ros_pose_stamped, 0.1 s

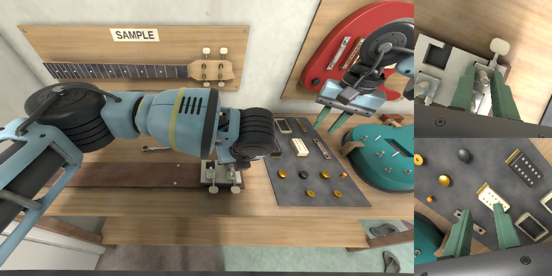R 514 -335 1015, 0 0 -100, 57 82 0, 27. L 463 -74 914, 34 6 -94, 16 -99 0, 21. Base. Camera 200 0 1296, 69 0 -72, 1 -100 0
right_pose: {position: {x: 0.5138, y: -0.3353, z: 1.0147}, orientation: {x: 0.300, y: 0.954, z: -0.001, w: 0.000}}
right_gripper: {position: 0.0273}
left_pose: {position: {x: 0.4634, y: -0.0738, z: 0.9138}, orientation: {x: -0.981, y: -0.077, z: -0.176, w: 0.016}}
left_gripper: {position: 0.0211}
base: {forward: 0.0000, left: 0.0000, turn_left: 0.000}

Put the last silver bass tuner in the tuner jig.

right_pose: {position: {x: 0.5342, y: -0.3141, z: 1.0077}, orientation: {x: 0.275, y: 0.961, z: 0.002, w: 0.022}}
right_gripper: {position: 0.0433}
left_pose: {position: {x: 0.4634, y: -0.0738, z: 0.9418}, orientation: {x: -0.981, y: -0.077, z: -0.176, w: 0.016}}
base: {forward: 0.0001, left: 0.0002, turn_left: 0.000}
